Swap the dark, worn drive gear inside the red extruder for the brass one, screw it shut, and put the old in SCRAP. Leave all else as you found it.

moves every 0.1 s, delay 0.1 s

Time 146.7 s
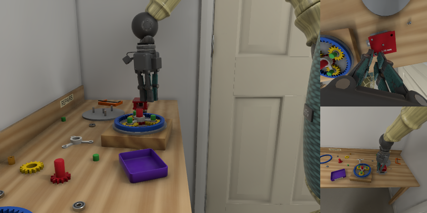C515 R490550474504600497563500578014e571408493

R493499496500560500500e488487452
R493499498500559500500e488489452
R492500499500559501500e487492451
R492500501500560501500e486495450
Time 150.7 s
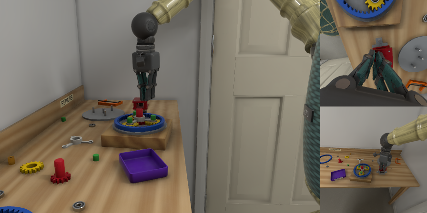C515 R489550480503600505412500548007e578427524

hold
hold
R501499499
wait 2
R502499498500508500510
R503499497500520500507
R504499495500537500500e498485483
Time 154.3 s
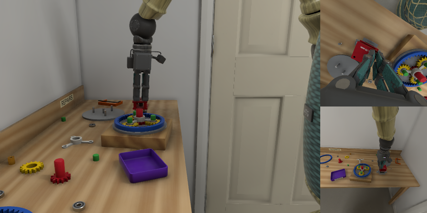C515 R483550476495600500522501402007e556403437

R505500493499440500500e518495558
R507500494499440500500e518498559
R507500496499440500500e516502558
R508500497498440499500e515505557
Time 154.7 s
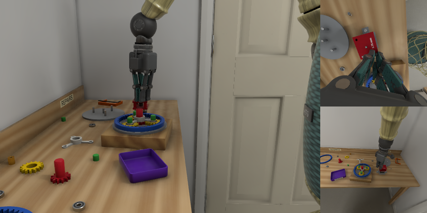C515 R485550474497600497589501454007e563400457

R508500499499441499500e514508556
R508500501499440499500
R508500502499440499500
R507500504499440499500
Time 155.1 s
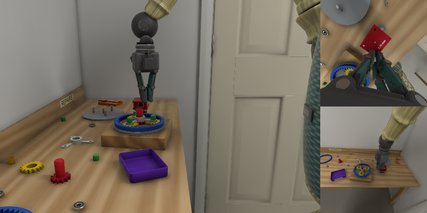C515 R489550474502600496586500550007e570404485

R505500505499440499500e512520552
R504500506499440499500e511524551
R502500506500440499500e510525548
R501500507500440500500
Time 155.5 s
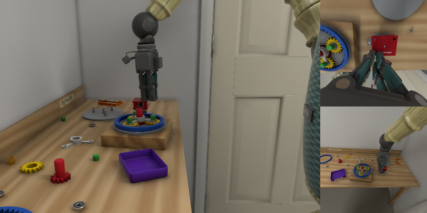C515 R491550476505600499525500597007e574411500

R499500506500441500500
R497500506500440499500e506528538
R496500505500440499500e505530537
R496500503499453499500e504523527
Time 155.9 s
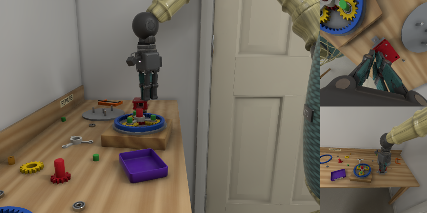C515 R490550479504600504441499581007e577422517

R499500501499477500500e502511513
hold
hold
hold
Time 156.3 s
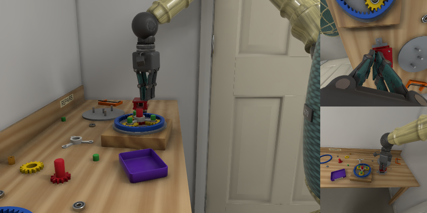C515 R489550480502600504412500548007e578428525

R502500499500509499510
R503500498500520499507
R504500496500537500500e497484481
R505500493500552500500e496478472
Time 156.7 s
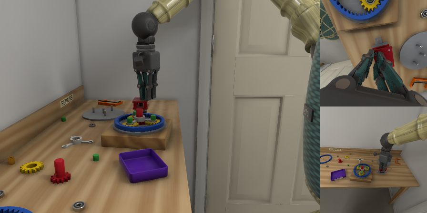C515 R489550480503600504420500560015e578426523

R504499492500559500500e494474465
R502499492500561500500e493474462
R500499492500561500500e491475460
R499500492500560500500e490477457
